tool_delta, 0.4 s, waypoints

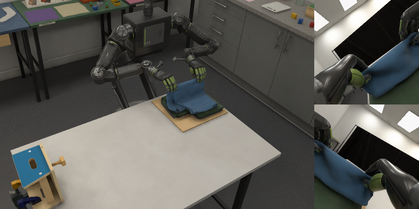R 155 1181 1666, 53 72 -46, 51 -70 -51, 3, tips 17 41 123, 19 60 126, 3 57 126, -13 53 122, -28 53 109. L 310 1185 1770, 23 73 -64, -28 68 68, 2, tips 17 -42 122, 20 -60 126, 4 -58 126, -13 -53 122, -28 -53 110. Base. Camera 1315, 3 62 79, 100 -5 0

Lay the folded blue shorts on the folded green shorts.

R504473501507500500497t502526487i501481492m501492496r501498500 L504527501494500499498t502475488i500520492m500508496r500502499l500500500 B500500500
